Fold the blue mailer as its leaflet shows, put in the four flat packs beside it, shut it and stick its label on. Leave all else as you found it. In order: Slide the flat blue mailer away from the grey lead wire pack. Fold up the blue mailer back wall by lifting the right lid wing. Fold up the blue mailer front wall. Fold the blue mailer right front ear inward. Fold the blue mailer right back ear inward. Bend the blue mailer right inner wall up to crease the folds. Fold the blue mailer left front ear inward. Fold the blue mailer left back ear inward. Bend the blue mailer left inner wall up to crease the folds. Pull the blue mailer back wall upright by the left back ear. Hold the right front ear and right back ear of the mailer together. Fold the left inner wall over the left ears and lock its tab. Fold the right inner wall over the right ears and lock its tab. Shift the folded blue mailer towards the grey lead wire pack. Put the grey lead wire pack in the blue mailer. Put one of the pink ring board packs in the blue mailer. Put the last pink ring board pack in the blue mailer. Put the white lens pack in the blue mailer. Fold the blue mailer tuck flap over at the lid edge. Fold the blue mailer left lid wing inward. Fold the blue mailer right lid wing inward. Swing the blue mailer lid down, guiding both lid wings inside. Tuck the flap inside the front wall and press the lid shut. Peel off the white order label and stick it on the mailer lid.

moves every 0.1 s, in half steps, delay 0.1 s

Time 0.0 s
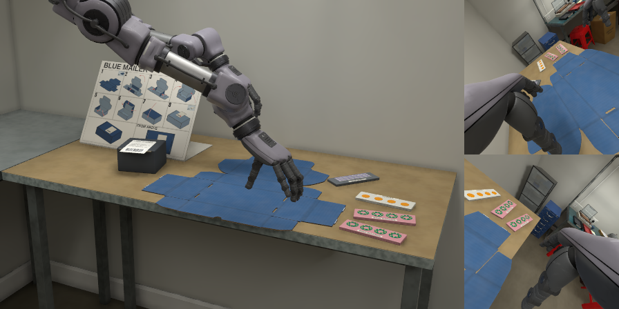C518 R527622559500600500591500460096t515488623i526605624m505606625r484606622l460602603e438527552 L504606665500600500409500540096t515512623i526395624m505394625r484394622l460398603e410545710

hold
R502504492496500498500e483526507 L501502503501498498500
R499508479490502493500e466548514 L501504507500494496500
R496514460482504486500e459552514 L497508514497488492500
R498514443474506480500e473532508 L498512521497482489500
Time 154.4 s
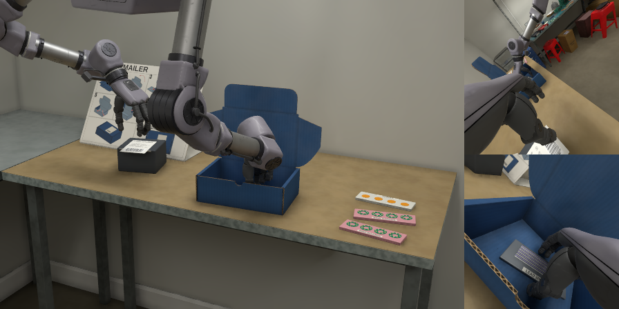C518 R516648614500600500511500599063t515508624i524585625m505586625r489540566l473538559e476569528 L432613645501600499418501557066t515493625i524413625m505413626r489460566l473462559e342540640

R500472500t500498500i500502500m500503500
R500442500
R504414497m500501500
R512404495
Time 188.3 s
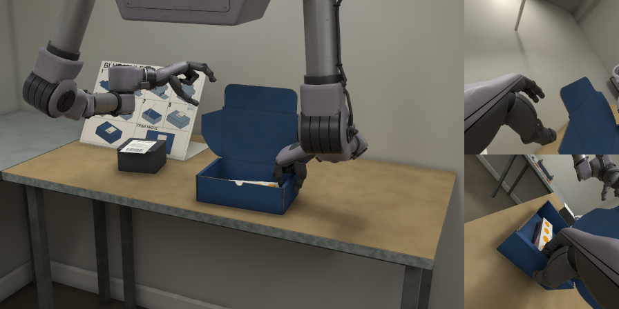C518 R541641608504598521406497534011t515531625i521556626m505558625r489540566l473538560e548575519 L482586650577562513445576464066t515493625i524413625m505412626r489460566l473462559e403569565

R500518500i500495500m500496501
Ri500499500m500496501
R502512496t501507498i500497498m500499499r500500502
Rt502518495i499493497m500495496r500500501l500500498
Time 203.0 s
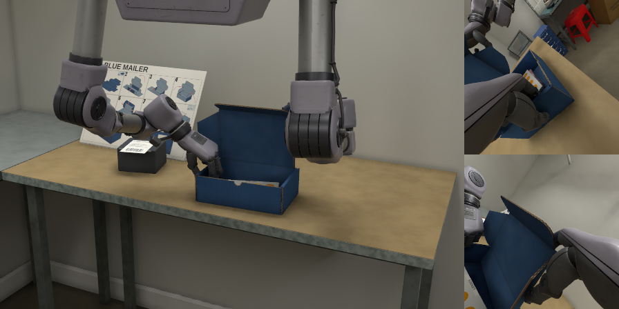C518 R541607621476581553471442576082t514498625i525594625m505594625r489540566l473538559e540572503 L485642621511598519407504535004t515462624i521443625m505443624r488457556l472460551e421574558

R505500498t504503500
R531500496t504503500
R547500493
R548498498 L501510498
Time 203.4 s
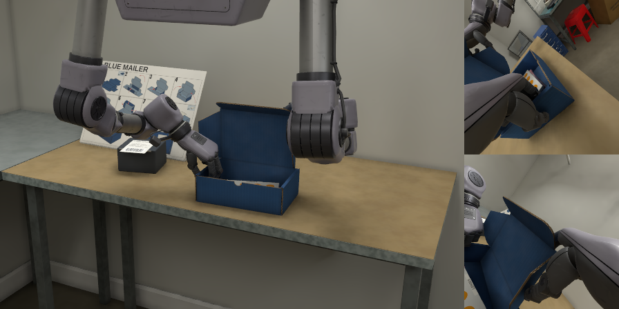C518 R543607621475581553472442576079t517500625i525594625m505594625r489540566l473538559e541572503 L485642621511598519407504535004t515462624i521443625m505443624r488457556l472460551e421574558

R550492521 L501502498
R551488545t500499500 L501494498t503483494i499509497m500507497
R534492538t498498499 L500492500t501494498i500503499m500503499
R510498515t497498499 Lt500500499i500500499m500500499
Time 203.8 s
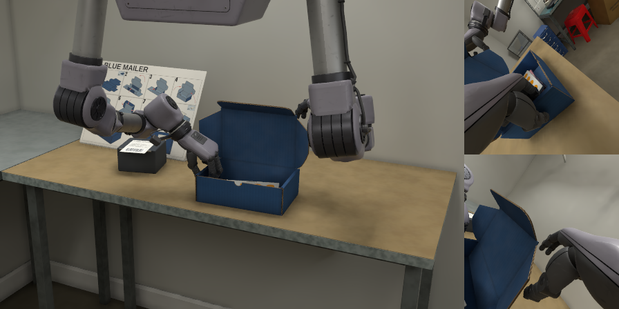C518 R552605625475581553472442576078t518501625i525594625m505594625r489540566l473538559e551573507 L485642621511598519407503535004t515462624i521443625m505442624r488457556l472460551e421574558

Lt500500499i500499500m500499500
Rt499499500 Lt500500499
Lt500501500i500499500m500499500
L500500500t500502500i500497499m500497499
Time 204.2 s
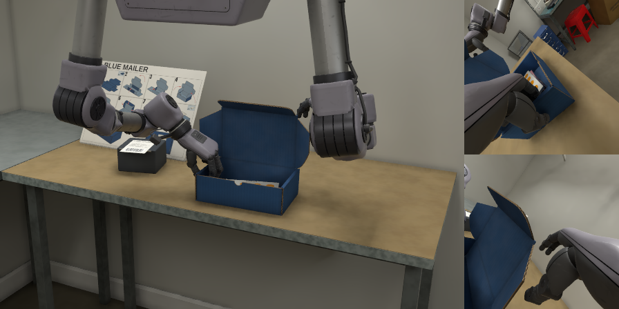C518 R554605627475581553472442576080t515499624i525594625m505594625r489540566l473538559e552573509 L485641621511598519406503535009t515464623i522441625m505441625r488457556l472460551e421574558

Lt500508501i501493500m500493500r500501503l500501502
Lt500509501i501492501m500492501r500502506l500501504
Li500495501m500495501r500503507l500501504
Lm500498501r500502506l500501505
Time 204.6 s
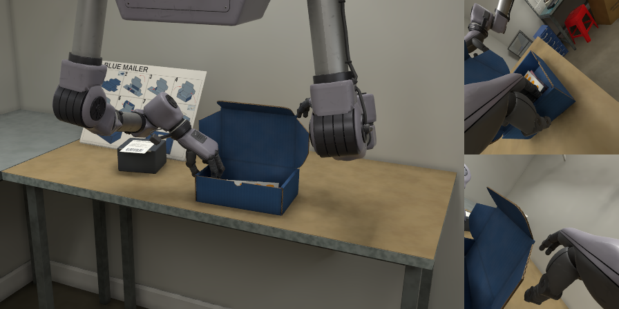C518 R554605627475581553472442576080t515499624i525594625m505594625r489540566l473538559e552573509 L485641621511598519406504535023t515472624i522434625m505434625r488458560l473461554e421574558

Lr500501504l500501504
Li500499500l500501504
hold
L500496500r500500501
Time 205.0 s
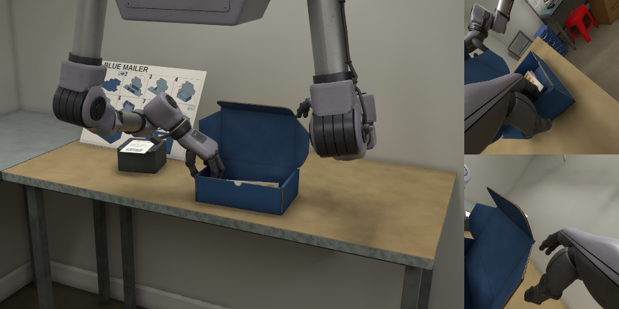C518 R554605627475581553472442576080t515499624i525594625m505594625r489540566l473538559e552573509 L485641621511598519406504535026t515474625i522433625m505433625r489460565l473462559e421574558

L498480495
L497460489
L493438483
L489428483t500501500i500499500m500498500
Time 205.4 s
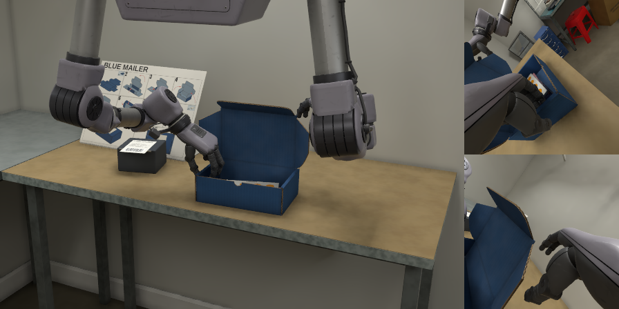C518 R554605627475581553472442576080t515499624i525594625m505594625r489540566l473538559e552573509 L484635620511598519406504535027t515474625i522432625m505433625r489460566l473462559e419574557

L474432498498494495500t500505500i500495500m500495500
L458442516495484488500t500508500i501492500m500492500
L441440530491474477500t500511500i501490500m500490500
L436436536490464472500t500511500i501489500m500489500
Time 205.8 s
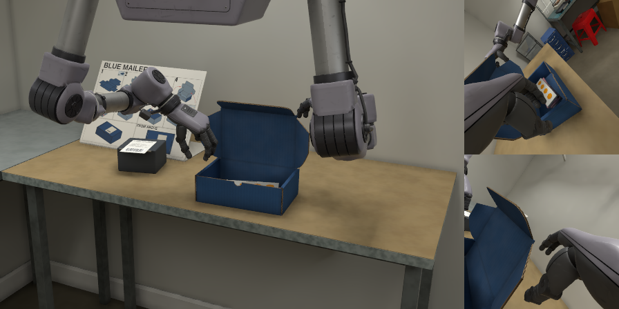C518 R554605627475581553472442576080t515499624i525594625m505594625r489540566l473538559e552573509 L478621620515597518405509528038t515479625i523427625m505427625r489460566l473462559e409571556

L434432544488460467500t500512500i501489500m500488500
L438432553489458465500t500512500i501489500m500488500
L460444572491458466500t500512500i501489500m500489500
L484458586490456468500t500509500i501491500m500492500
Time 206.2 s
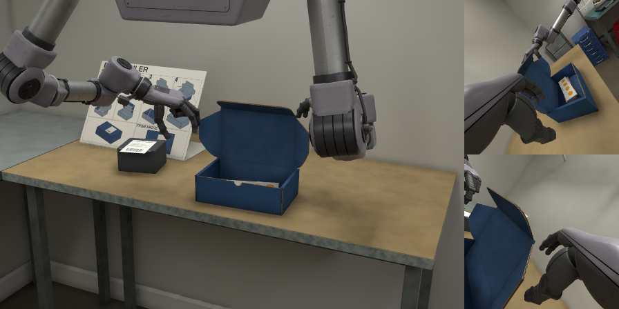C518 R554605627475581553472442576080t515499624i525594625m505594625r489540566l473538559e552573509 L467607629532593516405533500066t515493625i524413625m505412625r489460566l473462559e387560560

L512474594491456466500m500495500
L526486593491458466500
L542496579491462470500
L557502559492466476500
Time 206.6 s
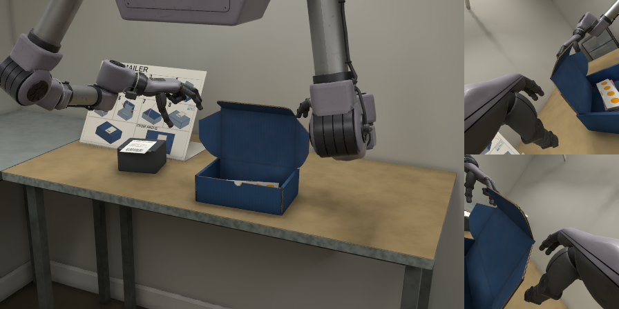C518 R554605627476581553472442576080t515499624i525594625m505594625r489540566l473538559e552573509 L470602648548585521420552471080t514501625i525406625m505406626r489460566l473462559e390562563

L571512528497478485500
L578518502
L571516490
L555510490500500500500
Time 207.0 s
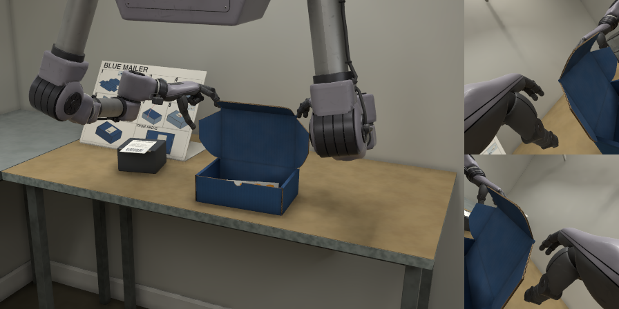C518 R554605627476581553472442576080t515499624i525594625m505594625r489540566l473538559e552573509 L485604652553581525429558460080t514501625i525406625m505406626r489460566l473462559e407571562

L531508493
hold
L500500500
hold
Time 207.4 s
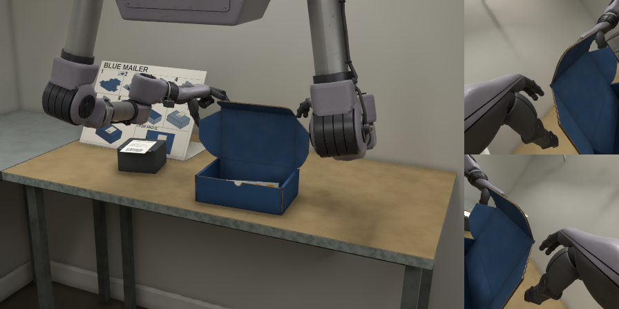C518 R554605627475581553472442576080t515499624i525594625m505594625r489540566l473538559e552573509 L490605651553581525429558460080t514501625i525406625m505406625r489460566l473462559e414573561

hold
hold
hold
R499500502
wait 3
R493500496 L502502492
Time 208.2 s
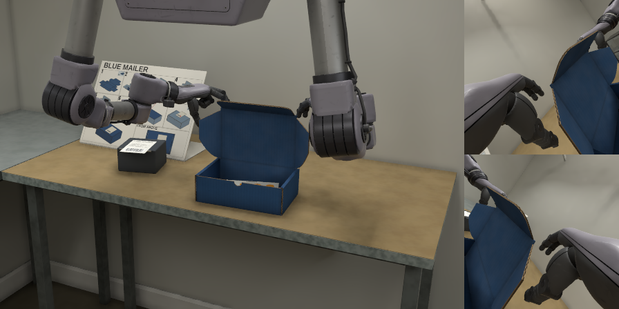C518 R554605627475581553472442576080t515499624i525594625m505594625r489540566l473538559e552573509 L490605651553581525429558460080t514501625i525406625m505406626r489460566l473462559e414573561

R485500494 L505502487
R478502491 L506502480
R476502490503502499500 L508500477
R476502485 L508500472503500499500
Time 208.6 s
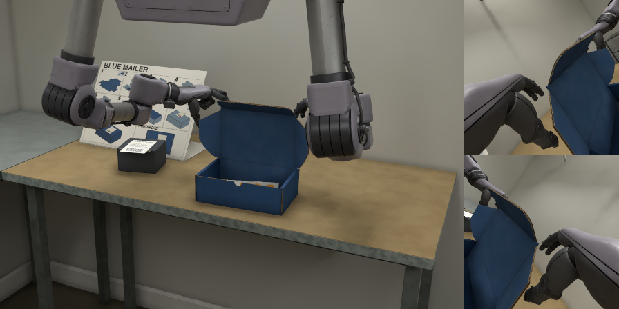C518 R552605626476581553472442576080t515499624i525594625m505594625r489540566l473538559e550573508 L491605649553581525429558460080t514501625i525406625m505406626r489460566l473462559e415573559

R475502483503500499500 L507502470504500497500
R474502482504500497500 L508504468504500497500
R471504482506500497500 L510502469505500498500t501500500
R470504484507500499500 L512504468508500497500
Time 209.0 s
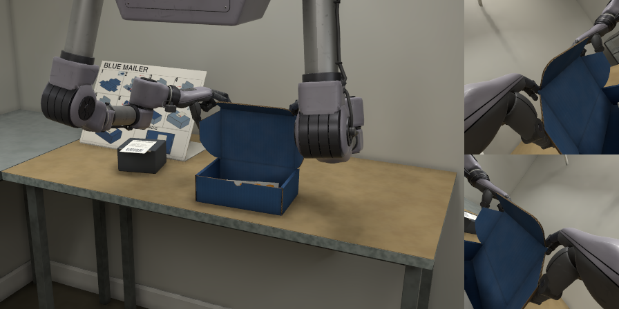C518 R546605623477580555472440575080t515499624i525594625m505594625r489540566l473538559e544573505 L492606643554580526430560462080t514501625i525406625m505406625r489460566l473462559e417572552

R470502489507500499500 L516502470
R472502492505500498500 L517502475504500497500
R477502497505500498500t502501501 L516502483504500497500t502499500
R482502500 L513502489504500497500
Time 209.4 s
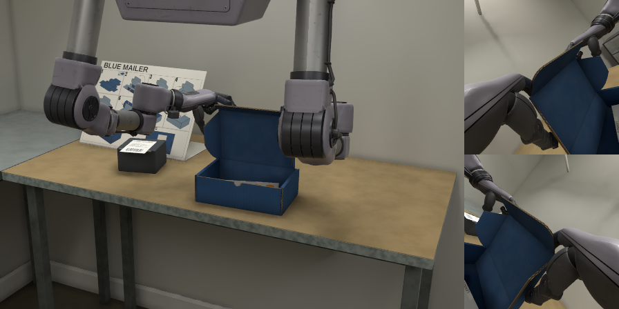C518 R540606621478578559471437572081t513498624i525594625m505594625r489540566l473538559e536572502 L495606637555578530430562464081t514502624i525406625m505406625r489460566l473462559e420572546

R488502501t503502501 L511502492t503497500
hold
R497502501t504503500
Lt503496501
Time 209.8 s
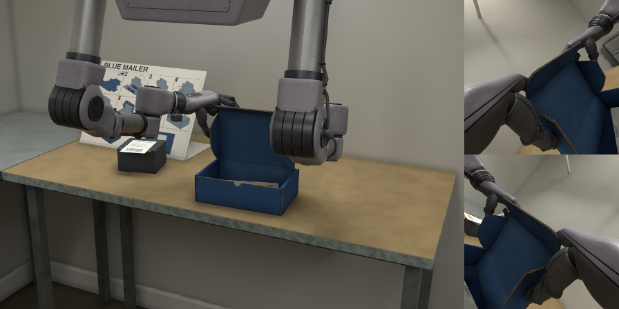C518 R538606621479577560470436571081t513498624i525594625m505594625r489540566l473538559e533572502 L497606636555577531431563465082t514502624i525406625m505406625r489460566l473462559e423572544

Rt505503500
Rt505503501 Lt504496501
hold
hold
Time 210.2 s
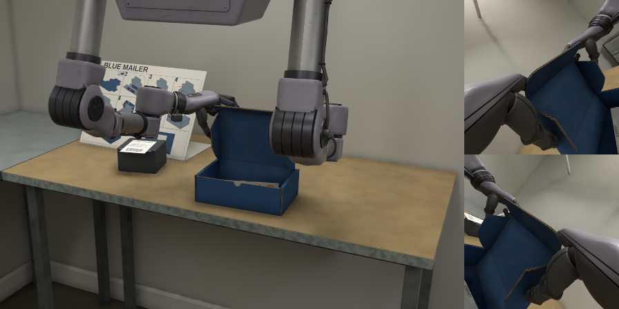C518 R538606621479577560470436571080t514499624i525594625m505594625r489540566l473538559e533572502 L497606636555577531431563465081t514501624i525406625m505406625r489460566l473462559e423572544

hold
hold
Rt504502500
R495506488511500497500 L497504489512502495500t503496501
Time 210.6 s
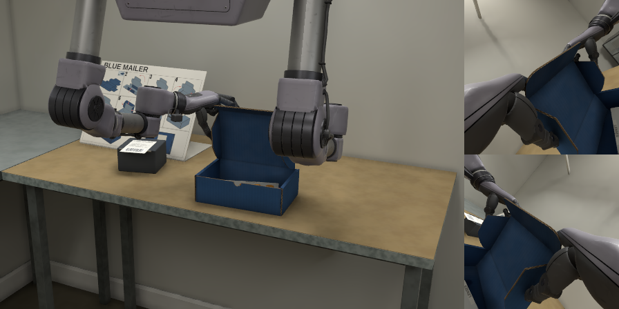C518 R538606621478577560470436571080t515500625i525594625m505594625r489540566l473538559e533572502 L497606636555577531431563466080t515501624i525406625m505406626r489460566l473462559e423572544

R485516468532500490500 L490516468532502487500
R479526449545502483500 L483526450545502483500
R480530451542504484500 L484528453542500484500t502497500
R486526466537502485500r500499500 L487524468537498485500
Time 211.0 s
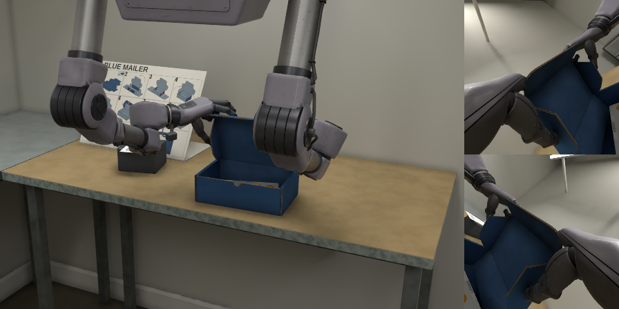C518 R535609614484564575464425556080t516500624i525594625m505594625r489541566l473538559e526570499 L495609630562564546436575482078t516499625i525406625m505406625r489460566l473462559e426570537

R489522474533500488500 L491522475534498486500t501499500
R490522472532500490500t501501500 L489522474532500487500t501499500
R490524472532502490500t500501500 L489522474531500489500t501500500
R491524475532502487500t500501501 L489522474531500489500t501500500
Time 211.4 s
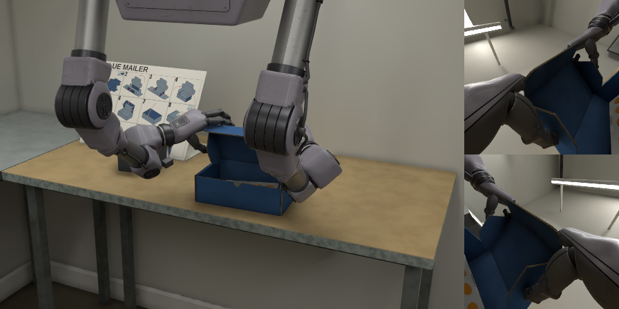C518 R533612609489545588458417537080t517500624i525594625m505594625r489540566l473538559e522569499 L493612625567545559443582501078t516499624i525406625m505406625r489460566l473462559e429569534

R490524472532500487500t500501501 L490524472532500487500
R490522472532500487500 L487524473532500487500
R490524472531500489500 L487524473530500486500
R491522475528500490500t500502500 L488522476526500489500t502500500
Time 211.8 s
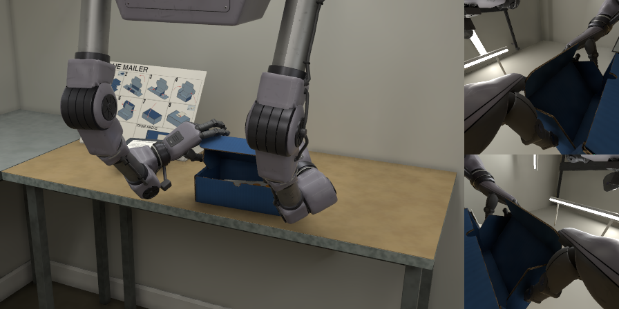C518 R532616604493526596450415519081t516499625i525594625m505594625r489540566l473538559e523570502 L491616619570525567451585519079t515500624i525406625m505406625r489460566l473462559e431571538

R495516484519500494500 L494514486517500493500
Rt501502500 L498504495
hold
hold
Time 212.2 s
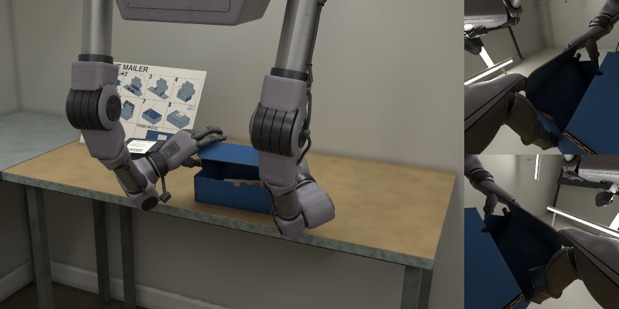C518 R531618601494515599447416510080t515499624i525594625m505594625r489540566l473538559e525572506 L490618617570515569454584528080t515501624i525406625m505406625r489460566l473462559e432572542

R505488503492500494500t501500500i500497500m500498500 L480494508
R512478504481500488500t501502500i500499500m500499500 L460484515499500502500
R509476500472498485500 L447474524495504509500t500500501
R504482497463494485500t500502500 L448468534490508519500t499500500i500501500
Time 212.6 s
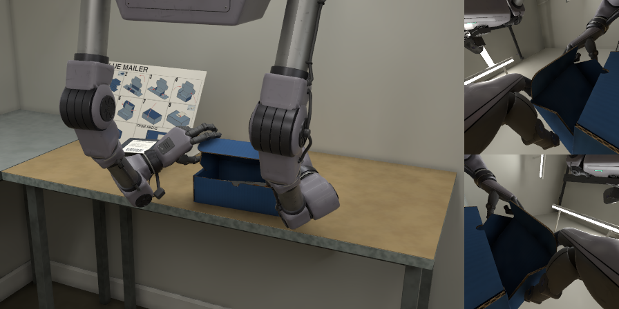C518 R532616602495524597443420517078t515500624i525593625m505593625r489540566l473538559e524570502 L485616619571517569453584528080t517500624i525405625m505406625r489460566l473462559e429572542

R499484497446490487500 L464472547484512530500
R496484498433490490500 L485482555481514537500t499500500
R496484500429492494500 L505492550481514535500
R496486503432496501500 L515498540484510530500
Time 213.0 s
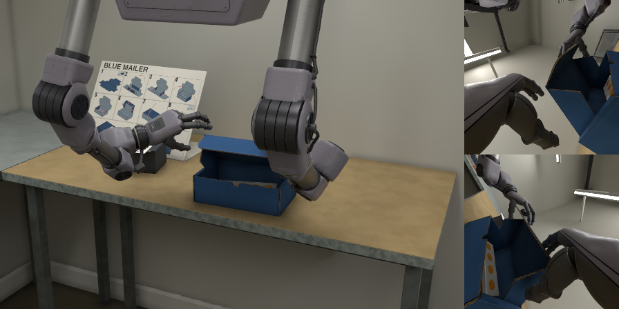C518 R532614600493561579435437542077t515501624i525593625m505593625r489540566l473538559e525565490 L479612628570540559438575523080t516501624i525406625m505406625r489460566l473462559e416570542

R495488504432496505500t500499500i500500501 L519502533485510528500
R495490502433498512500i500501501m500501501 L526504536483512532500
R496490500429504519500i500500501 L532506546481516537500
R491490500429508524500t500499500i500501500m500501500 L538506552479516541500
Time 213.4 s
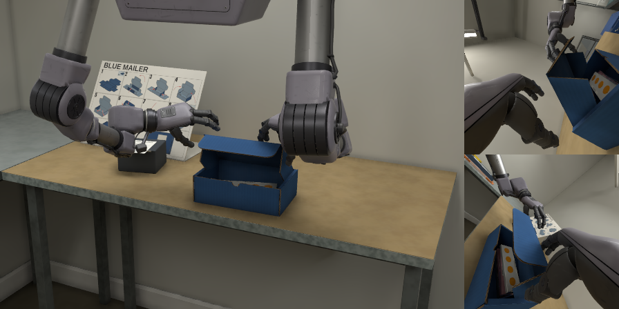C518 R531612600488590542436461566079t515500624i525594626m505594625r489540566l473538559e536566489 L483614635563561548424562521080t515501625i525406625m505406625r489460566l473462559e412571549

R488490501431510525500t500498500i500501500m500501500 L539508550477518544500
R487490502433514524500t500497500i500503500m500503500 L544512546477518544500
R487490502437518521500t500499500i500502500m500501500 L548518541477518544500
R485494503448518518500t500498500i500503500m500502500 L553524528476518546500
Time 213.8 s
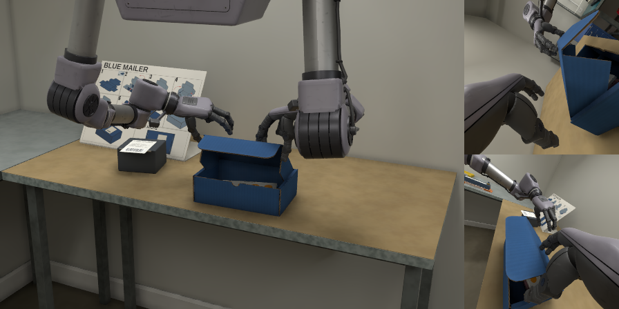C518 R528610598474597498448487584084t515498624i525597626m505596626r489540566l473538559e544571500 L491617645545584530411540523080t515501625i525406625m505406625r489460566l473462559e415574566

R481496506462518516500 L552528516476516546500
R478500507471518512500 L553530507475516543500
R478500507476518508500i500501500 L554532501475518543500
R481500510482516504500t501502501 L553534498480516539500
